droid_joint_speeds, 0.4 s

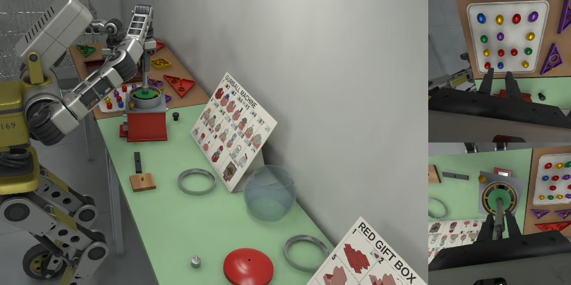R joints 119 -11 -87 48 -66 106 -126, 439 94 293, -1 0 -100, -17 99 1, 26. L joints 123 75 -110 110 -78 99 -71, 379 363 157, 0 0 -100, 97 -26 0, 26. Torso joints 319. Base. Camera 29 -1518 1024, 34 77 -54, 92 -38 5

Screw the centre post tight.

[0.00, 0.00, 0.00, 0.00, 0.00, 0.00, -0.01, 1.00, 0.00, 0.00, 0.00, 0.00, 0.00, 0.00, 0.00, 0.76, 0.000, 0.000, 0.000, 0.000]
